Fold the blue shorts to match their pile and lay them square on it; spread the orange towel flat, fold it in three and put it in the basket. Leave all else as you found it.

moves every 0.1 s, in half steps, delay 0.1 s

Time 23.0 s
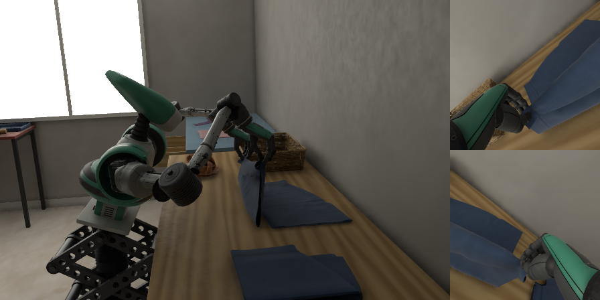C514 R526595590499600500600501509000t515549621i517560627m503555624r488550621l472552609e466593527 L516622693500600500400500491002t516458622i519440626m504442625r488447622l473445609e435579755

hold
hold
hold
hold
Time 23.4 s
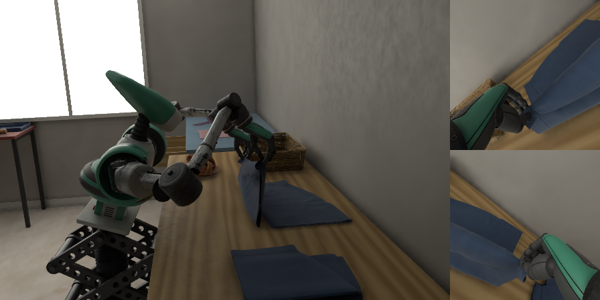C514 R527595590499600500600501509000t515549621i517560627m503555624r488550621l472552609e466593527 L516622693499600500400499491002t516458622i519440626m504442625r488447622l473445609e435579755

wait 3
R510500501 L506500500
R523504503 L513500501
R538510504 L521502501
R550514504 L528504503
R558516504 L533508504
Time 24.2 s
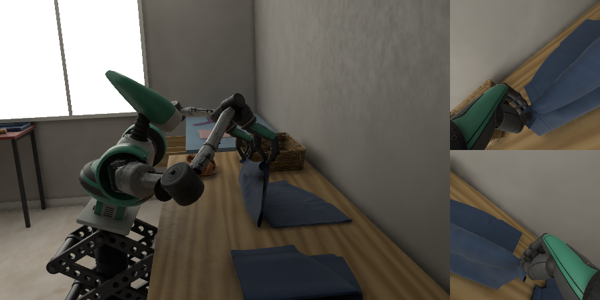C514 R531596591499600500600501509000t515549621i517560627m503555624r488550621l472552609e467594529 L518622693499600500400499491002t516458622i519440626m504442625r488447622l473445609e436578755

R561520507 L534510503
R561524507 L534510503
R561526507500500497500 L535510504
R558528504 L533512504
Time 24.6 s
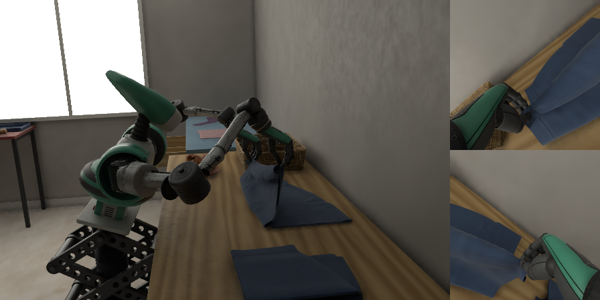C514 R545601592499600500600501509000t515549621i517560627m503555624r488550621l472552609e473595535 L526624694499600500400499491002t516458622i519440626m504442625r488447622l473445609e441576752

R555530504 L531514503
R555534504 L531514503
R554536505 L530516504
R551540505 L528518503
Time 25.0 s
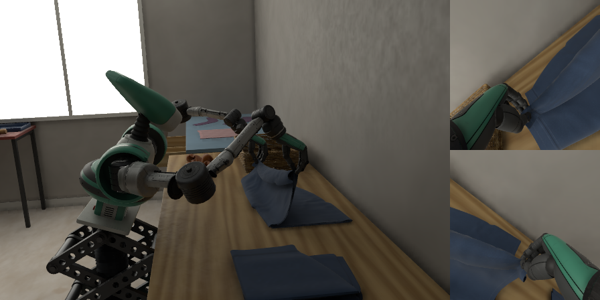C514 R557608593500600500600500509000t515549621i517560627m503555624r488550621l472552609e477597540 L533627694499600500400499491002t516458622i519440626m504442625r488447622l473445609e445576749

R548544502 L527522504
R547546504 L527524504
R547548504 L527524504
R545552502499500499500 L525524503e516514496
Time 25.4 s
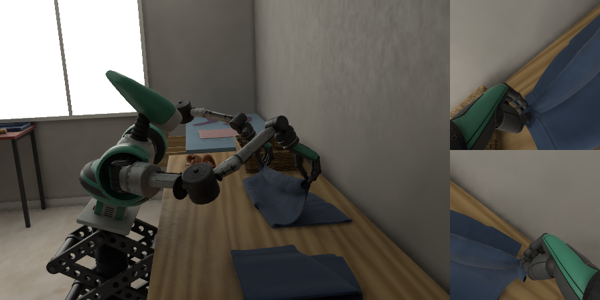C514 R567617594499600500600501509000t515549621i517560627m503555624r488550621l472552609e480600545 L539632695499600500400499491002t516458622i519440626m504442625r488447622l473445609e449576747

R544550504 L524524501500500497500e517514494
R544550504 L523524503
R542550502 L524522504
R542552502 L524524504
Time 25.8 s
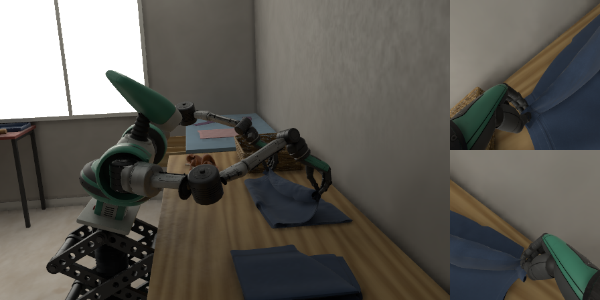C514 R575627595500600500600500509000t515549621i518560627m503555624r488550621l472552609e482602550 L544637695500600500400500491002t516458622i519440626m504442625r488447622l473445609e452578746

R541550504 L524522501
R538548504 L521520501
R531542503 L517518503
R524532501 L513514501
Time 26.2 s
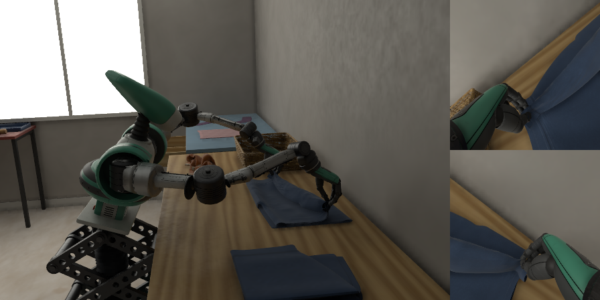C514 R585639596499600500600501509000t515549621i518560627m503555624r488550621l472552609e485605559 L549642696500600500400500491001t516458622i519440626m504442625r488447622l473445609e456580743

R517524500 L510510501
R508512500
R503504500
hold
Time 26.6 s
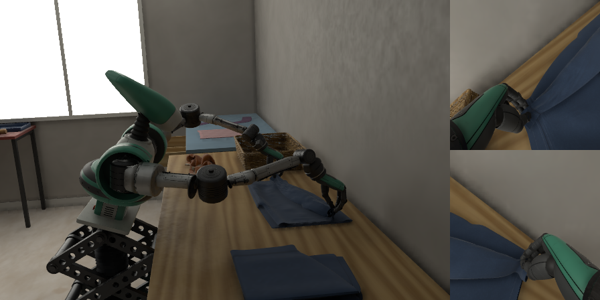C514 R588643596500600500600500509000t515549621i518560627m503555624r488550621l472552609e486606562 L551644696500600500400500491001t516458622i519440626m504442625r488447622l473445609e457580743

hold
hold
R500502500 L500502500
R500506500 L499504501
R497510500 L497508500
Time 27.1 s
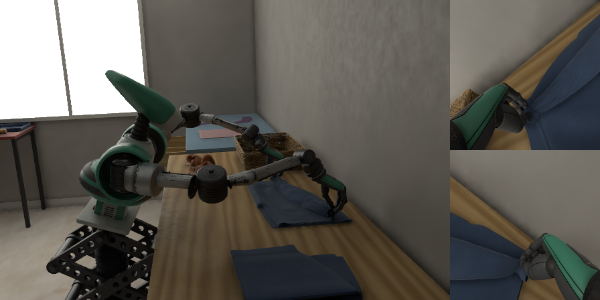C514 R588644596500600500600500509000t515549621i518560627m503555624r488550621l472552609e486606562 L551645696500600500400500491001t516458622i519440626m504442625r488447622l473445609e457580743

R496512499 L494510500
R493514499 L493510499
R492512500 L492510500
R490510499 L490508499
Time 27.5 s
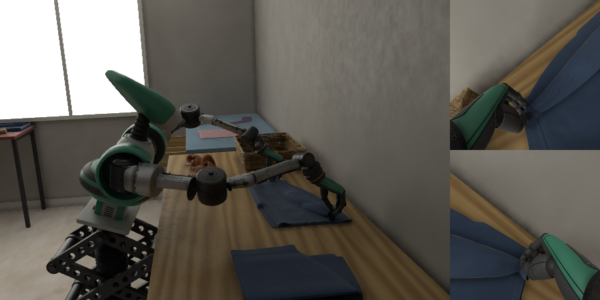C514 R587647596500600500600500509000t515549621i518560627m503555624r488550621l472552609e485608560 L550647696500600500400500491001t516458622i519440626m504442625r488447622l473445609e457581743

R489506497 L487506499
R484506499 L486504500
R484504499 L486502500
R487504499 L487500499
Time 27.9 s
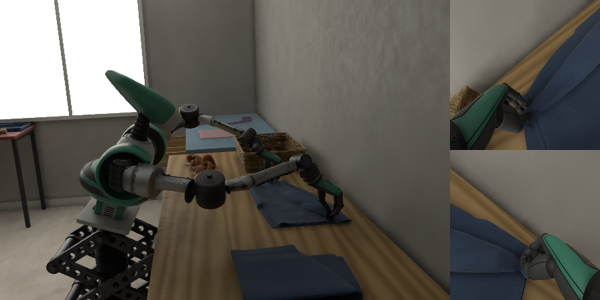C514 R585647596500600500600500509000t515549621i518560627m503555624r488550621l472552609e484609558 L547648695500600500400500491001t516458622i519440626m504442625r488447622l473445609e456581744

R490502499 L492500500
L494500500
L497500500
hold
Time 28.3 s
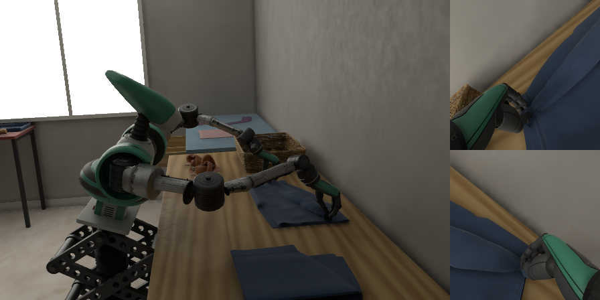C514 R583648596500600500600500509000t515549621i518560627m503555624r488550621l472552609e483609555 L546648695500600500400500491001t516458622i519440626m504442625r488447622l473445609e455581745

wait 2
R493490499 L497494500
R484480499 L493490499
R477466497 L487482499
R470454496 L484476499
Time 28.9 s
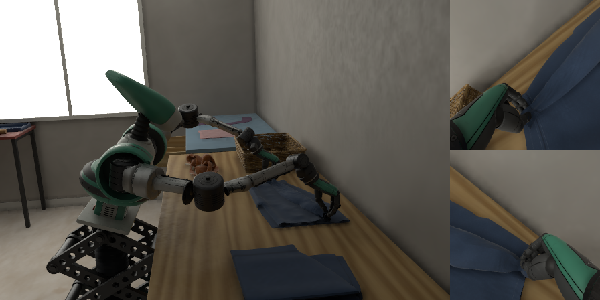C514 R581646596500600500600500509000t515549621i518560627m503555624r488550621l472552609e482608552 L545647695500600500400500491001t516458622i519440626m504442625r488447622l473445609e454580745

R463446497 L482472499
R459444496 L479470499
R458444498 L479470499
R456444496 L479470499
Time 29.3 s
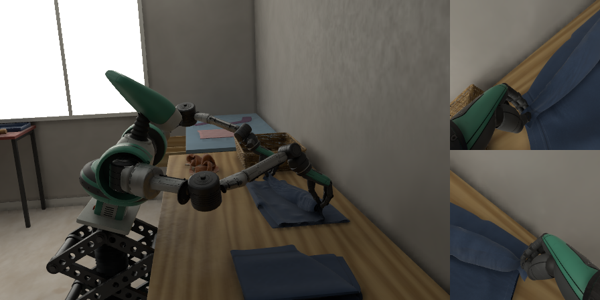C514 R574635595500600500600500509000t515549621i518560627m503555624r488550621l472552609e480605546 L541641695500600500400500491001t516458622i519440626m504442625r488447622l473445609e450579747

R455446498 L476472499
R453448496 L475474497
R453448496 L475474497
R452450495 L475474497
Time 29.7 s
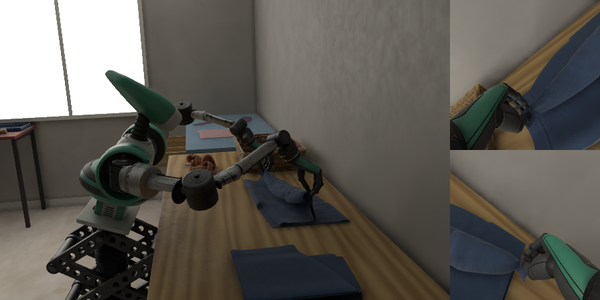C514 R564624594501600500600499509000t515549621i518560627m503555624r488550621l472552609e476602540 L537636694501600500400501491001t516458622i519440626m504442625r488447622l473445609e447577749

R448450496 L472474497e483504511
R443448495 L470476499
R436446493 L466476497
R431444493 L462472496
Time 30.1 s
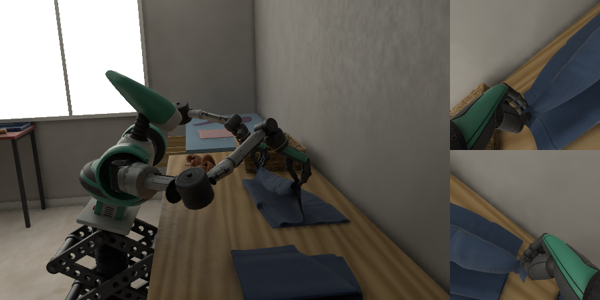C514 R553614593501600500600499509000t515549621i518560627m503555624r488550621l472552609e473599534 L531631694500600500400500491001t516458622i519440626m504442625r488447622l473445609e443578751

R428444493 L459472496
R428446493 L459474496
R431450493 L460478497
R435456495 L463478497
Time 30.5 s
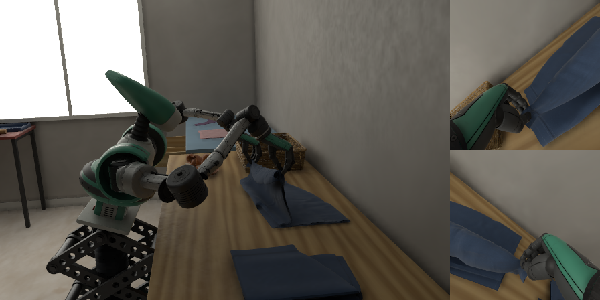C514 R540604591501600500600499509000t515549621i518560627m503555624r488550621l472552609e469596530 L524626693501600500400501491001t516458622i519440626m504442625r488447622l473445609e439578753

R445462496501500501500 L469482497
R456470496 L476486499
R472480497 L486492497
hold
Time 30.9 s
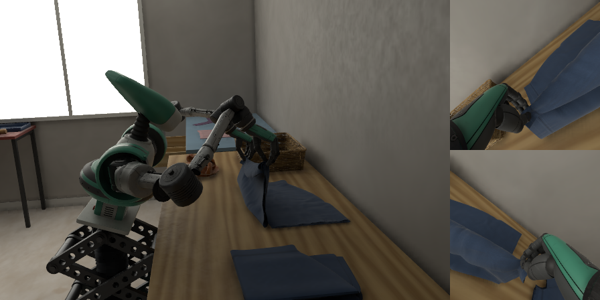C514 R529597590501600500600499509000t515549621i518560627m503555624r488550621l472552609e466594527 L517622693501600500400501491001t516458622i519440626m504442625r488447622l473445609e435578755

R510506501 L504502501
R528518503 L514508503
R544532504 L524514504
R555542504 L530518504
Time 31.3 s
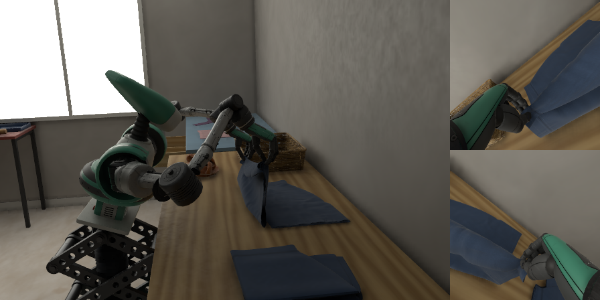C514 R531598591500600500600500509000t515549621i518560627m503555624r488550621l472552609e467594528 L518623693500600500400500491001t516458622i519440626m504442625r488447622l473445609e436578754

R564548504 L534520503
R568552505 L537524503
R569554507 L537524503
R569556507 L535524504e524506490
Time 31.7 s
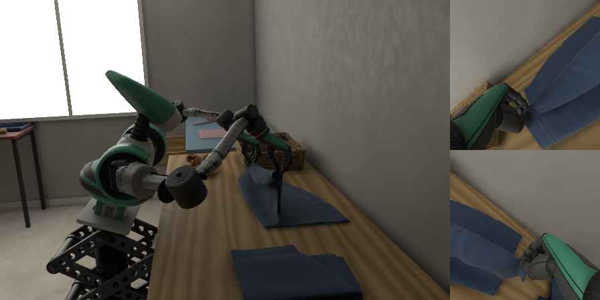C514 R542607591500600500600500509000t515549621i518560627m503555624r488550621l472552609e470597531 L525627693500600500400500491001t516458622i519440626m504442625r488447622l473445609e439577753

R564552507 L533522504
R557550505 L530524504
R551548505 L525522503
R550548504 L525522503
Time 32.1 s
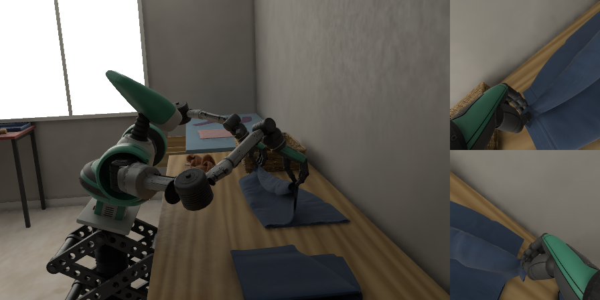C514 R555618593499600500600501509000t515549621i518560627m503555624r488550621l472552609e474601536 L532632694500600500400500491001t516458622i519440626m504442625r488447622l473445609e444578751

R548548505 L524524501
R547548504 L524524501
R545550505 L523524503
R545550505 L523524503
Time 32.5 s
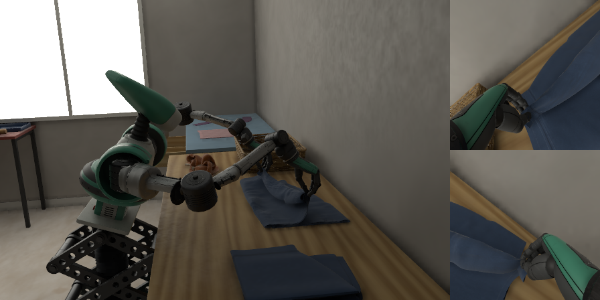C514 R567629594499600500600501509000t515549621i518560627m503555624r488550621l472552609e478605543 L538638695500600500400500491001t516458622i519440626m504442625r488447622l473445609e449579748

R547550504499498499500 L523524503
R545548502 L524524501
R542544502 L523522503
R537540503 L520522503
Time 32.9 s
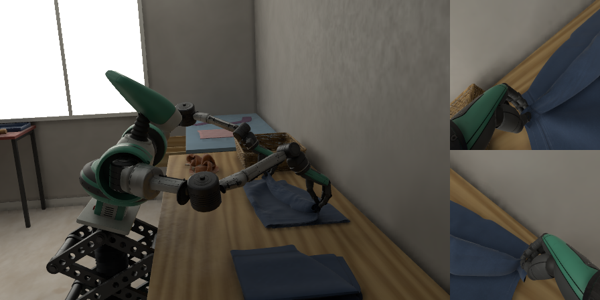C514 R576640595499600500600501510000t515549621i518560627m503555624r488550621l472552609e482607550 L542643695500600500400500491001t516458622i519440626m504442625r488447622l473445609e452580746

R528532503 L514516503
R520522503 L510510501
R510512501 L504504501
hold
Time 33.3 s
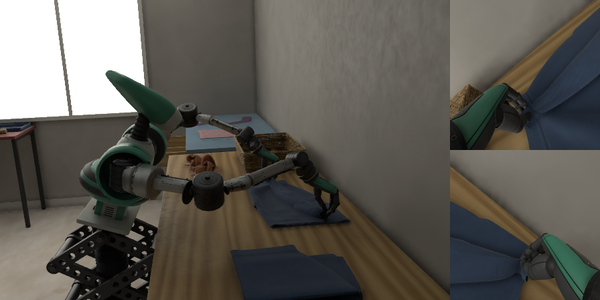C514 R582646596500600500600500510000t515549621i518560627m503555624r488550621l472552609e483609554 L545646695500600500400500491001t516458622i519440626m504442625r488447622l473445609e454580745

hold
hold
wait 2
R504498499t504521488i502477491r500501500 L503500500t503474487i501520492
R507498499t502509495i502486495m502499499r499507501l499506501 L506500500t501486493i501511495m500502498r500495500l499495501
